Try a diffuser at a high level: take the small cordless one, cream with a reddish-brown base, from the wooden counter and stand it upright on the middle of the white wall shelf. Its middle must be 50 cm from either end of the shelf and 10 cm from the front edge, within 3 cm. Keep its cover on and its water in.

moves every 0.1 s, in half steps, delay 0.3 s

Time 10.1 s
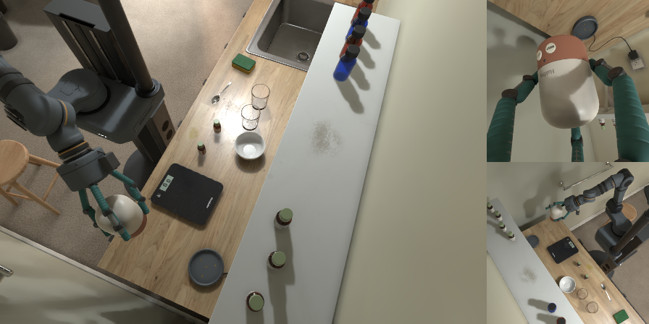C566 R436670282542564436555538574104e359604361

R500458500e497460501
R500458500e500460500
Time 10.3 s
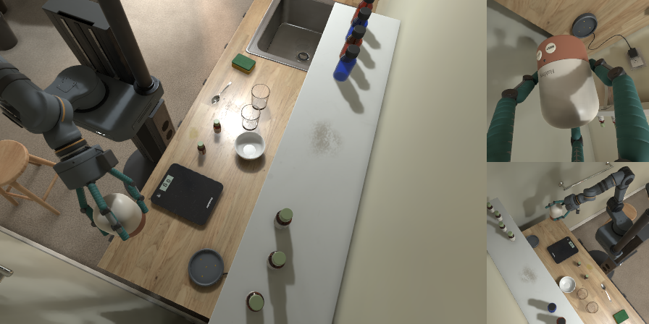C566 R436666282542564436555538574104e360600361

R499458502e500460500
R499458502e499460502
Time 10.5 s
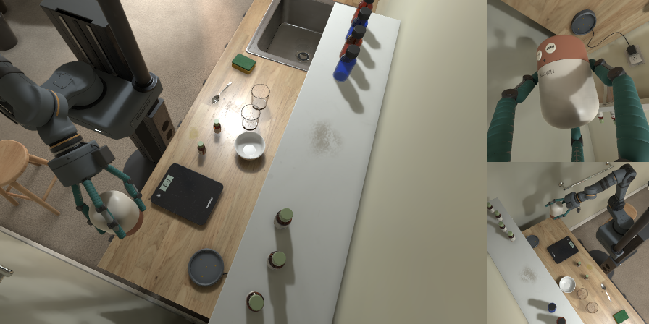C566 R436662282542564436555538574104e360596361

R499460502e500462500
R500464500e500464500
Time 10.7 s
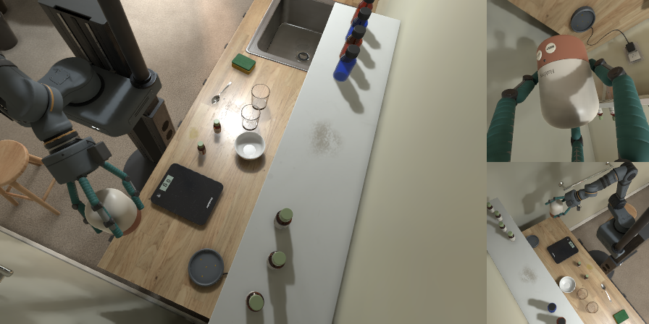C566 R436657282542564436555538574104e360591361

R500464500e500464500
R499462502e500464500
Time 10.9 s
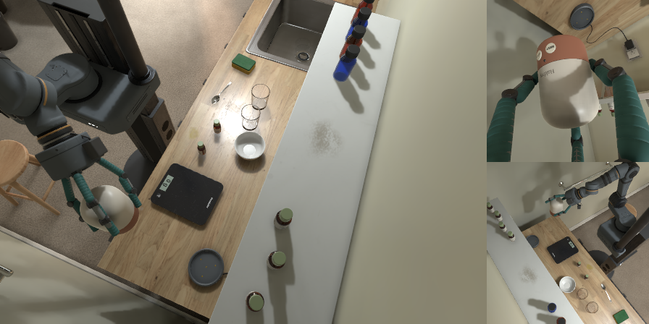C566 R436653282542564436555538574104e360587361

R499462502e499462502
R499462502e500464500
